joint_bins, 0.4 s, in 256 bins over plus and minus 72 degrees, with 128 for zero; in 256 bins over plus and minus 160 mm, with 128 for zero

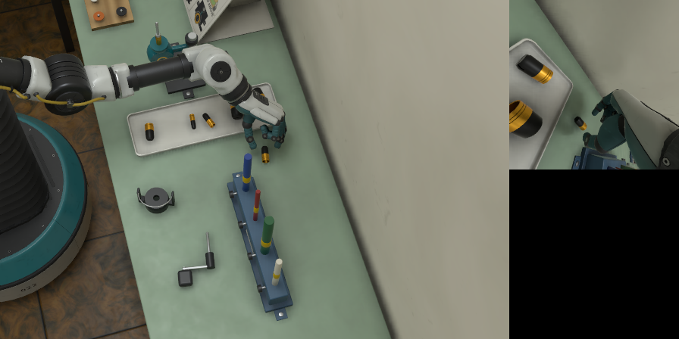R joints 47 11 42 -33 -60 18, 625 -470 46, -22 -48 -85, 91 -41 0, 23, tips 15 20 124, 15 73 125, 6 44 74, -10 41 66, -21 39 59. Torso joints 305. Base. Camera 155 -1171 1708, 23 36 -91, 88 -47 4

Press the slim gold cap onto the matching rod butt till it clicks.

127 129 121 126 136 133 36 128 130 128 128 125 128 128 128 128 128 128 128 128 128 128 128 128 128 128
